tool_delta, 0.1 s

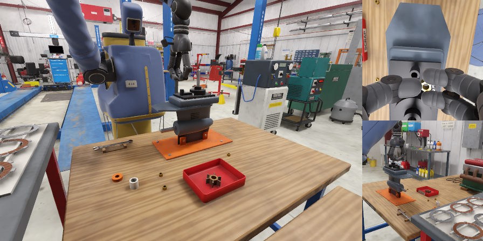R -5 77 731, -1 100 -1, -49 0 87, 0, tips 0 -13 159, 15 9 160, -15 9 160. Camera 384, 1 33 94, 100 -2 0

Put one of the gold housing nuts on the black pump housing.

R461521505499499508500t500501499i500499499m500498499
